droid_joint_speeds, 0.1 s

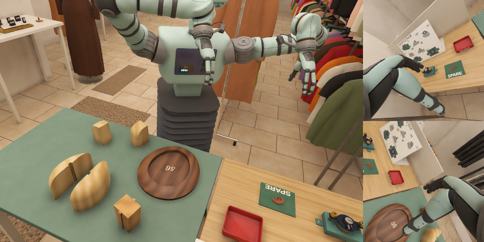R joints 132 55 -84 115 -116 100 -123, 404 -39 406, 0 0 -100, 100 0 0, 81, tips 13 -10 103, 18 89 104, 3 90 105. L joints 78 95 -38 122 122 -103 83, 423 298 378, 0 0 -100, -100 0 0, 81, tips 13 10 103, 18 -89 104, 3 -90 105. Torso joints 290. Base. Camera 1056 -240 721, -78 16 -60, 15 99 8

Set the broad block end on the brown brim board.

[0.04, -0.01, -0.15, 0.18, -0.13, 0.25, 0.48, 0.00, 0.000, 0.000, 0.000, 0.000, 0.000, 0.000, 0.000, 0.000, 0.000, 0.00, -0.02, -0.01, -0.01, -0.01, -0.01, 0.00, 0.00, 0.000, 0.000, 0.000, 0.000, 0.000, 0.000, 0.000, 0.000, 0.000, 0.000, 0.000, 0.000, 0.00]
